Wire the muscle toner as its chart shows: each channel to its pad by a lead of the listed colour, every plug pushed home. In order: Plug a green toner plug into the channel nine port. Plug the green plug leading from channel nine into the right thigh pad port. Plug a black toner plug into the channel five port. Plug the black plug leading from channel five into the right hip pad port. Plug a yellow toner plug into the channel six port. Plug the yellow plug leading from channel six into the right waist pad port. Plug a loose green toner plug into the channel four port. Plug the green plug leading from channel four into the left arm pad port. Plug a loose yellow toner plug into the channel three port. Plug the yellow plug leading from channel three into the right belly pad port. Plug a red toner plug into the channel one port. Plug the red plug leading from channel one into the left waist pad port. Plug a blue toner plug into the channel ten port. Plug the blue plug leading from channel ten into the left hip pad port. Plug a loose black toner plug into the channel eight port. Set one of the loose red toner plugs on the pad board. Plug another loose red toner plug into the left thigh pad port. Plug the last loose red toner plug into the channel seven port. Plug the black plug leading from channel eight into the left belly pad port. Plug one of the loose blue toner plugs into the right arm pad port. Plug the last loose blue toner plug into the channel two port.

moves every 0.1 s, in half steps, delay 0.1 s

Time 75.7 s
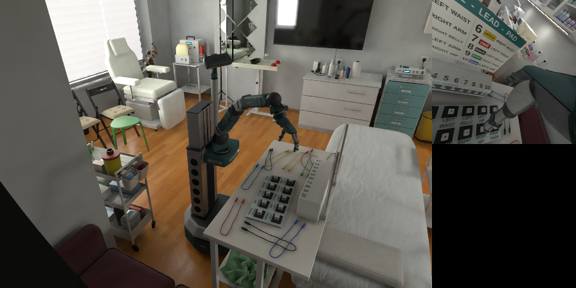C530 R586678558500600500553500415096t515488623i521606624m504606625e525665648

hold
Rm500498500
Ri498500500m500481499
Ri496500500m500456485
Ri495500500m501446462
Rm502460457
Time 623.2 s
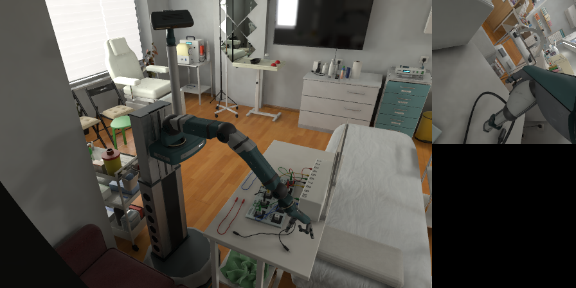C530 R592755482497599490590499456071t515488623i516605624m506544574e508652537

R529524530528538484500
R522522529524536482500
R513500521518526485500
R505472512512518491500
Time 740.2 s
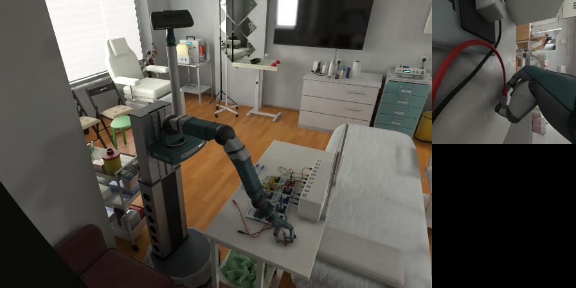C530 R574767475502579439600500504002t517535605i518561606m506544566e505650533

Rt500500499i500500499m500500502
Rt501500501i500500501m500500508
R500500500t501503500i500498500m500500505
Rt501504499i501497500m500500499
Rm500500497
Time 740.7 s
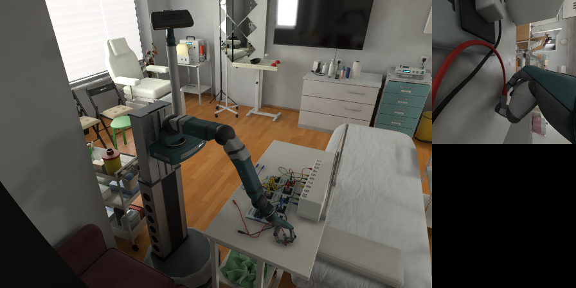C530 R574767475502579439600500504001t518535605i518560606m506544572e505650533

Rt500503499m500500497
Rt500504499i500497499m500500497
R498492499m500500497
R498476499m500500497
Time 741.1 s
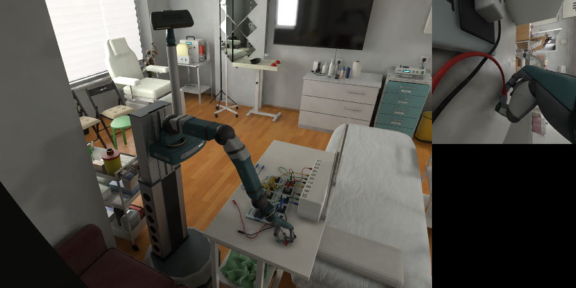C530 R574767475502579439600500504001t517536605i519560606m506544567e504649533

R501462498t501503499i500497500m500500497
R500458500t501501499i500499500m500501498
R500468500t500501500i500499500m500501500
Rm500500502
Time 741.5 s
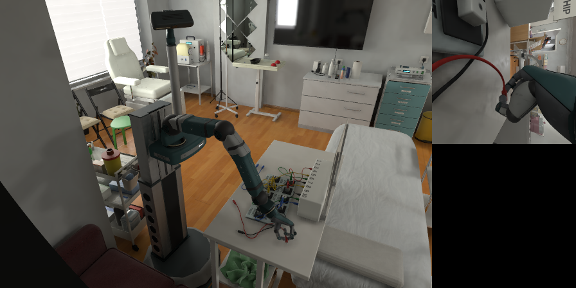C530 R574759475503579439600500504001t518536606i518560607m506544564e504642533

hold
Rm500500502
R500498500
hold
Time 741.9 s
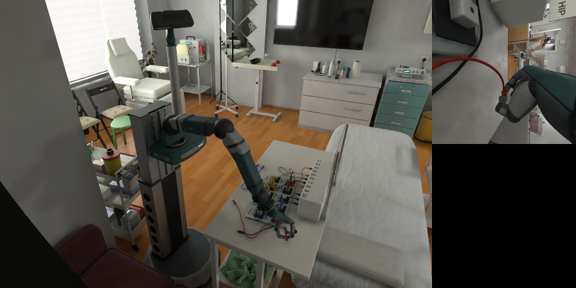C530 R574758475502579439600500504001t517536606i518560607m506544566e504642533

hold
hold
R500472500t501504498i501497499
R500440500t501505497i501496498m500500498
R499406502503502499500t501506497i501495498
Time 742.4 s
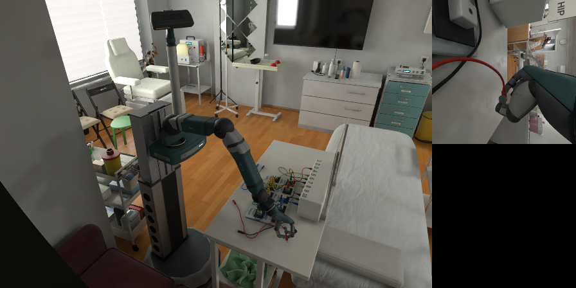C530 R574754475502579439600500504001t518536606i519560607m506544566e503637534

R498390508508508493500t500505498m500500497
R498402524521522480500
R498434540534534469500t501507497i501494498m500501499
R498468547543540462500t502508496i501493497
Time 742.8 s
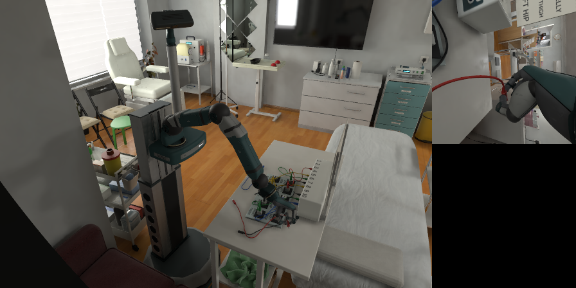C530 R574734479505585447599490493000t517536606i519559607m506544563e498620539

R497490549546542460500t502509495i501492496
R495500548546542460500t502510494i502491495
R494502550549542459500t502511493i502490494
R493502552549540459500t501511494
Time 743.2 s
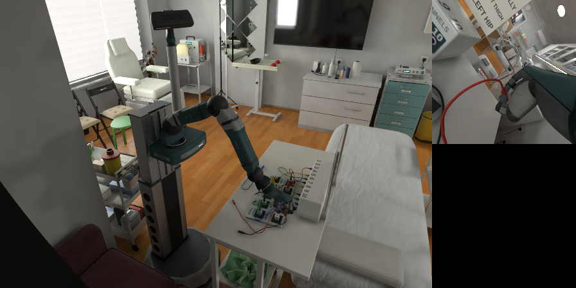C530 R574732491519595474585471457000t518537605i519559607m506545563e497616541

R492502551549540459500t501512494i501489495m500500499
R492502551549538459500
R493504549549536459500t501510495i501490495
R492504551552536458500t501509495i501492495
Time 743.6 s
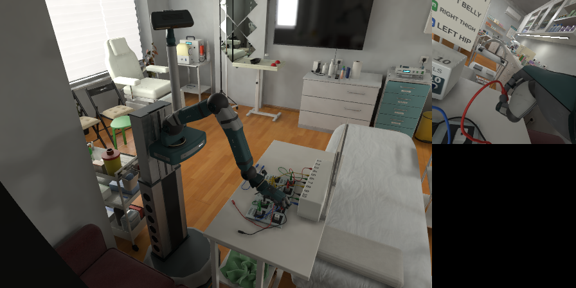C530 R573732502544590499558470424000t517537606i518559607m506545562e498616544

R491508548551534460500t501505497i501495497
R492528542544528468500
R494552531533520475500t501504498i501496498
R497566517518510485500t501505498
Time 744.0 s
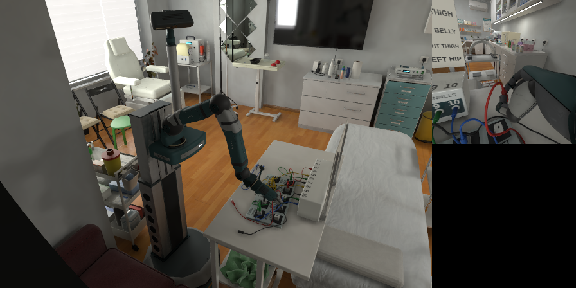C530 R572736512568572514533488406000t517537605i518559607m506545562e502621544

R500566504
R500556500
R498542499500500500500
R498524499
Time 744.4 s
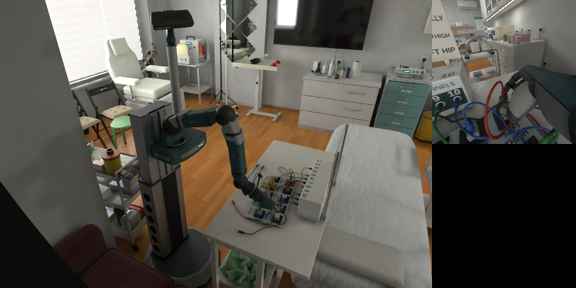C530 R572748514571568516530491405001t517537606i519559607m506545562e506633542

hold
hold
hold
R499504502508506491500
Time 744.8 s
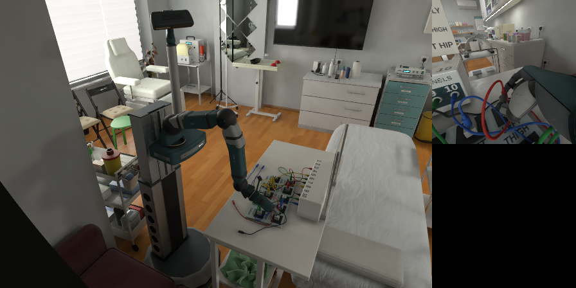C530 R572750513571568516530491405001t517537606i519559607m506545562e506634542

R501508503513510482500
R499506502511508485500
hold
hold
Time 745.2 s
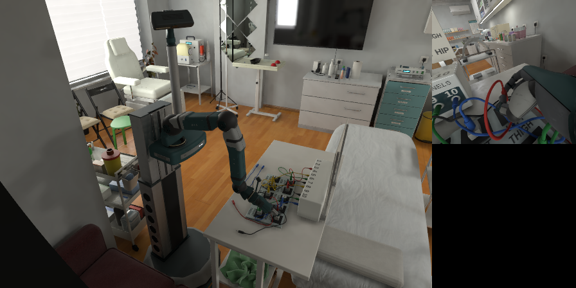C530 R572751514578561516524495403001t517537606i519559607m506545562e507637541

R500500500
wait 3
R501500498
R501502498
R498504499
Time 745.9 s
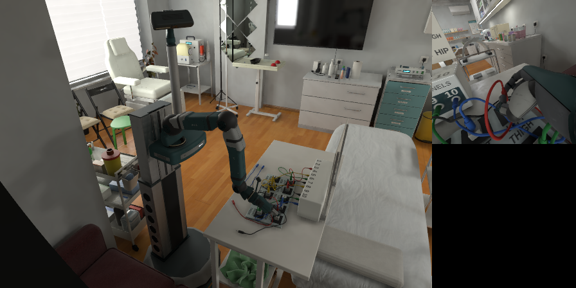C530 R572751514578561516524495403001t517537606i519559607m506545562e508637541

R498506499
R500506500
R501506498
R501508498
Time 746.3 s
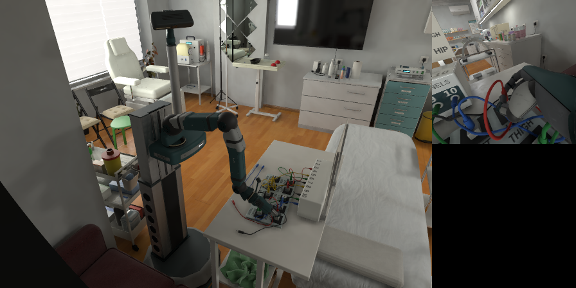C530 R572752514578561516524495403001t517537606i519559607m506545562e508638541

R498508499
R498510499i501495498
Rt501507497i501494497
Rt501508496i501493496
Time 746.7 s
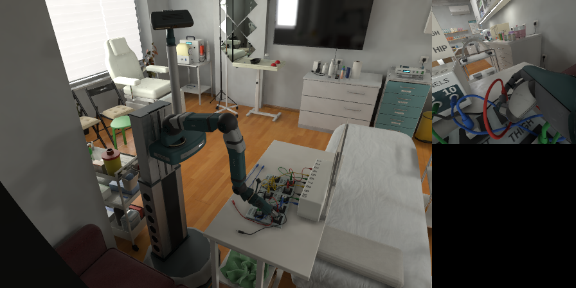C530 R572753514578561516524495403000t518537606i519559607m506545562e508639541

Rt501509496i501491496
Rt501511495
R497506501t501514492i502487493
R498512503t502517489i504484490
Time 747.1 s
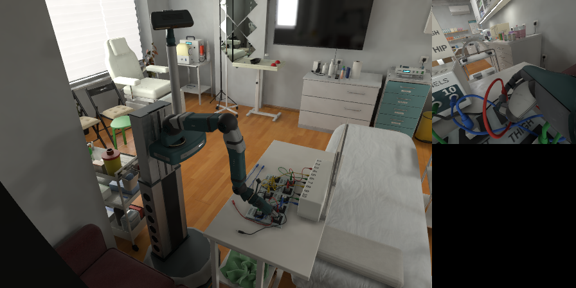C530 R572753514578561516524495403000t518537606i518559607m506545562e508639541

R498520503t502518489
R497524505i504483490
R494528506500500500500
Rt501515492
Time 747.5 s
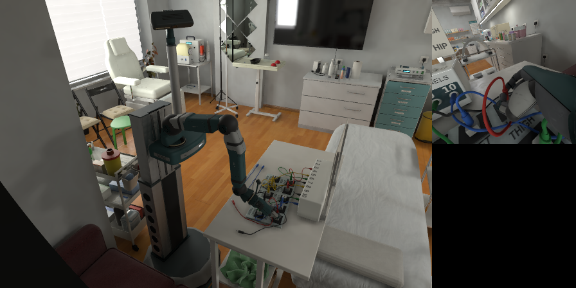C530 R573756515578560516525494403000t520540603i518560607m506545562e509642541

hold
R495514501
hold
hold
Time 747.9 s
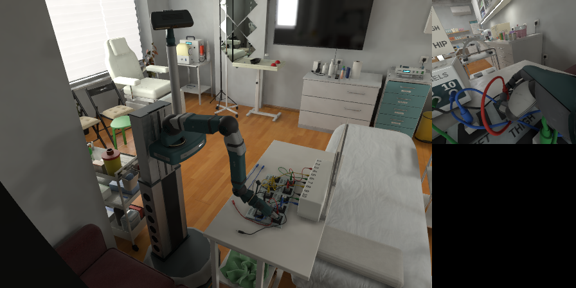C530 R573757515578560516525494403000t520540603i518560607m506545562e509643541

R496506500t500511494i503486492
R497498498t499507497i502489495
R497496498t499505498i502491496
R498496499t499504499i501493497
